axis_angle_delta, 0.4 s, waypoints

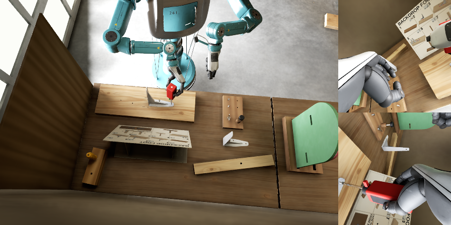R 574 -159 220, 47 -52 -71, 75 66 1, 36, tips 15 20 124, 20 70 125, 4 71 125. L 549 39 284, 2 -3 -100, -99 12 -3, 5, tips 18 -32 106, 18 -62 108, 6 -43 74. Base. Camera 1054 -300 1294, -32 9 -94, 24 97 1

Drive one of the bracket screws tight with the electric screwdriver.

right position: 0.0 -0.1 -0.3; rotation: 0.06 1.00 -0.07 0.3; gripper: 2.1; thumb: 0.5 3.3 -1.0; index: 0.1 -2.1 -0.7; middle: 0.1 -1.1 -0.4
left position: 0.0 0.0 0.0; gripper: 0.6; thumb: 0.0 0.0 0.0; index: 0.0 0.1 0.0; middle: 0.0 0.0 -0.1
